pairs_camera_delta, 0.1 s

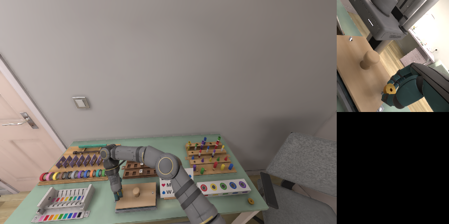R -241 405 566, 0 85 53, 33 50 -80, 19, tips 13 24 104, 18 55 106, 3 56 105. Base. Camera 723, 0 -85 -53

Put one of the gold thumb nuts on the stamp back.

position x=+0 y=+5 z=+3 grip=-15 thumb thumb_x=+2 thumb_y=+17 thumb_z=-5 index index_x=-1 index_y=-12 index_z=-3 middle middle_x=+0 middle_y=-5 middle_z=-1
